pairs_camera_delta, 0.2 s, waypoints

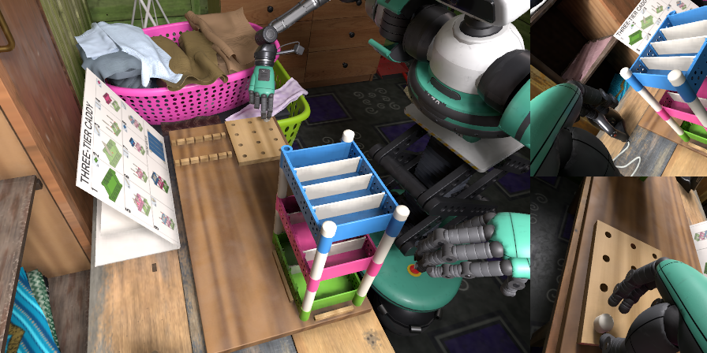R 5 -208 1149, -4 69 72, -5 72 -70, 30, tips 15 24 125, 23 69 126, 6 69 125, -10 40 66, -21 39 59. L 251 114 450, -28 61 74, 90 43 -1, 96, tips 15 12 123, 21 -106 124, 4 -106 125, -12 -107 122, -28 -104 102. Base. Camera 752, 4 -70 -72

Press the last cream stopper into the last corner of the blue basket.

R: position x=-1 y=+9 z=+10 rotation rx=+0.0 ry=+0.0 rz=+0.1 grip=-1 thumb thumb_x=+0 thumb_y=+0 thumb_z=+0 index index_x=+0 index_y=+0 index_z=+0 middle middle_x=-1 middle_y=+0 middle_z=+0 ring ring_x=+0 ring_y=+0 ring_z=+0 little little_x=+0 little_y=+0 little_z=+0 | L: position x=+0 y=+0 z=+0 | base forward=+0 left=+0 turn_left=+0.0
